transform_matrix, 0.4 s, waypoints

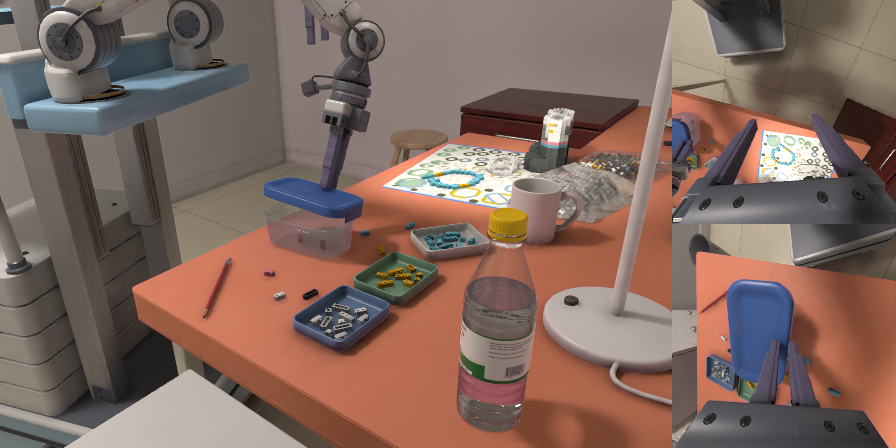R 714 -138 853, -17 -32 -93, 21 91 -36, 12. L 564 240 1062, 0 0 -100, 0 100 0, 80. Camera 1021 -972 1173, -31 86 -41, 95 32 -4
right matrix: -0.962 0.212 -0.174 0.714 0.259 0.910 -0.324 -0.138 0.089 -0.357 -0.930 0.853; gripper: 0.012
left matrix: -1.000 0.000 0.000 0.564 0.000 1.000 0.000 0.240 0.000 0.000 -1.000 1.062; gripper: 0.080

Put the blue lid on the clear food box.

right matrix: -0.962 0.211 -0.172 0.711 0.258 0.910 -0.325 -0.137 0.088 -0.357 -0.930 0.836; gripper: 0.009
